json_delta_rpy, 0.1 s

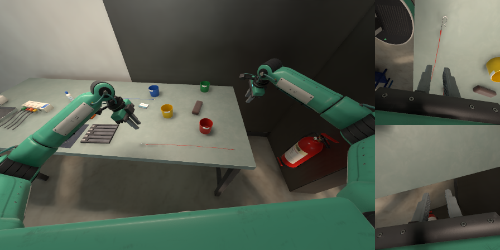R 710 -410 1068, 31 -2 -95, 94 -14 31, 30. L 571 212 1044, -5 -36 -93, 99 -12 0, 22. Base. Camera 135 -7 1513, 66 -5 -75, -8 -100 0

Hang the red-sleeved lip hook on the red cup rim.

{"right": {"position": {"x": -5.2, "y": 0.3, "z": 0.3}, "rotation": {"roll": 0.5, "pitch": 0.1, "yaw": 0.0}}, "left": {"position": {"x": -0.3, "y": -0.3, "z": -4.3}}}
